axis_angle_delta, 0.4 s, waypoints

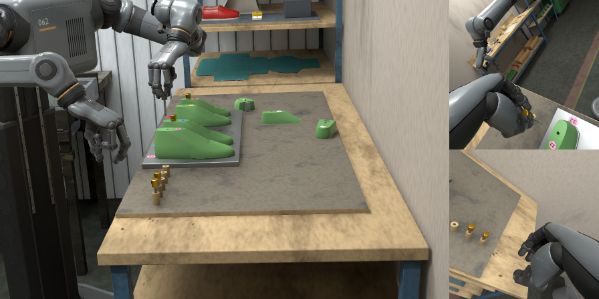R 561 -320 169, 0 0 -100, 94 35 0, 25, tips 17 26 123, 25 67 125, 6 67 124, -13 40 66. L 447 31 218, 0 -1 -100, 0 100 -1, 8, tips 17 -33 123, 25 -58 125, 6 -58 125, -14 -43 56. Base. Camera 1517 -1315 634, -52 79 -32, 84 54 -4

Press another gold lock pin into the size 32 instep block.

right position: 0.0 0.0 0.0; gripper: 2.5; thumb: 0.0 0.0 0.0; index: 0.0 0.1 0.1; middle: 0.0 0.0 0.0; ring: 0.0 0.0 -0.1
left position: -1.5 2.6 -0.1; rotation: 0.34 0.91 -0.23 0.6; gripper: 0.0; thumb: 0.1 -1.6 -0.5; index: -0.1 0.8 -0.3; middle: 0.0 0.8 -0.4; ring: 0.0 0.0 0.0
base: 0.0 0.0 0.0
